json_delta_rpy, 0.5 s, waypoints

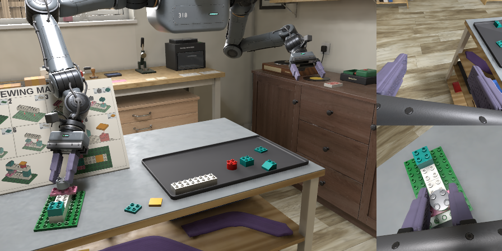R 491 -606 69, 60 -35 -72, -51 -86 0, 30. L 295 395 202, 82 -27 -51, -34 -94 -5, 94. Base. Camera 1356 -631 471, -86 39 -32, 42 91 -3

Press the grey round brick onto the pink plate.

{"right": {"position": {"x": -0.8, "y": 0.6, "z": -3.1}, "grip": 0.00}, "left": {"position": {"x": -0.1, "y": 0.3, "z": 0.2}}, "base": {"forward": 0.0, "left": -0.1, "turn_left": 0.0}}
